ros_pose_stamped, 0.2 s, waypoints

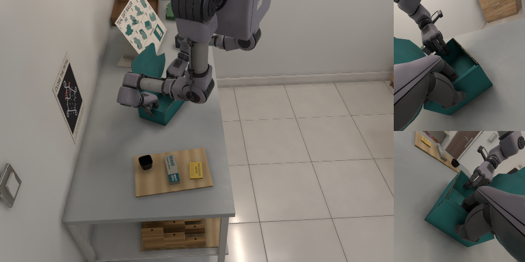R 322 -137 54, 13 19 -97, 4 98 20, 4, tips 10 35 122, 21 54 121, 5 55 121, -12 44 56, -28 40 51. L 334 70 54, 1 -10 -100, 9 99 -10, 3, tips 14 -37 124, 21 -55 125, 5 -54 125, -12 -43 56, -28 -40 51. Base. Camera -337 1004 1110, 30 -62 -72, -91 -42 -2
right_pose: {position: {x: 0.3218, y: -0.1370, z: 0.0541}, orientation: {x: 0.027, y: 0.993, z: 0.097, w: 0.061}}
right_gripper: {position: 0.0043}
right_thumb: {thumb_x: 0.0103, thumb_y: 0.0352, thumb_z: 0.1224}
right_index: {index_x: 0.0211, index_y: 0.0539, index_z: 0.1214}
right_middle: {middle_x: 0.0050, middle_y: 0.0552, middle_z: 0.1206}
right_ring: {ring_x: -0.0118, ring_y: 0.0436, ring_z: 0.0556}
right_little: {little_x: -0.0278, little_y: 0.0403, little_z: 0.0512}
left_pose: {position: {x: 0.3337, y: 0.0704, z: 0.0542}, orientation: {x: 0.043, y: 0.998, z: -0.049, w: 0.006}}
left_gripper: {position: 0.0029}
left_thumb: {thumb_x: 0.0144, thumb_y: -0.0369, thumb_z: 0.1239}
left_index: {index_x: 0.0212, index_y: -0.0552, index_z: 0.1248}
left_middle: {middle_x: 0.0050, middle_y: -0.0544, middle_z: 0.1246}
left_ring: {ring_x: -0.0118, ring_y: -0.0434, ring_z: 0.0565}
left_little: {little_x: -0.0278, little_y: -0.0403, little_z: 0.0510}
base: {forward: 0.0000, left: 0.0000, turn_left: 0.000}

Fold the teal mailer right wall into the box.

right_pose: {position: {x: 0.3206, y: -0.1357, z: 0.0408}, orientation: {x: 0.032, y: 0.995, z: 0.089, w: 0.014}}
right_gripper: {position: 0.0004}
right_thumb: {thumb_x: 0.0193, thumb_y: 0.0685, thumb_z: 0.1051}
right_index: {index_x: 0.0200, index_y: 0.0452, index_z: 0.1171}
right_middle: {middle_x: 0.0050, middle_y: 0.0499, middle_z: 0.1170}
right_ring: {ring_x: -0.0117, ring_y: 0.0426, ring_z: 0.0563}
right_little: {little_x: -0.0276, little_y: 0.0404, little_z: 0.0512}
left_pose: {position: {x: 0.3322, y: 0.0709, z: 0.0527}, orientation: {x: 0.044, y: 0.998, z: -0.050, w: 0.004}}
left_gripper: {position: 0.0000}
left_thumb: {thumb_x: 0.0209, thumb_y: -0.0778, thumb_z: 0.1014}
left_index: {index_x: 0.0190, index_y: -0.0350, index_z: 0.1149}
left_middle: {middle_x: 0.0050, middle_y: -0.0364, middle_z: 0.1143}
left_ring: {ring_x: -0.0119, ring_y: -0.0433, ring_z: 0.0565}
left_little: {little_x: -0.0276, little_y: -0.0404, little_z: 0.0510}
base: {forward: 0.0001, left: 0.0000, turn_left: 0.000}
